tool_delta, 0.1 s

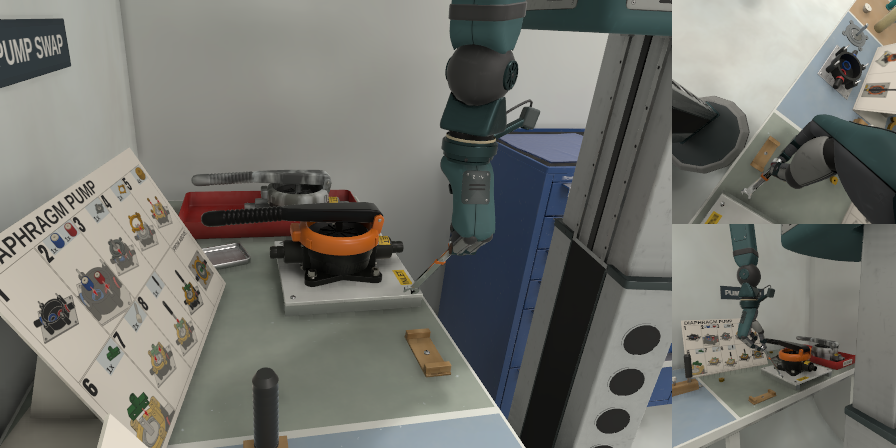R 180 281 609, -5 80 60, 6 60 -80, 0, tips 18 41 124, 17 52 124, 6 45 62. Base. Camera 478, 2 39 92, 100 -4 0

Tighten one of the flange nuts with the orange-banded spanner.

R488520505500513517501t502518492i503484493m500500500 B500500500
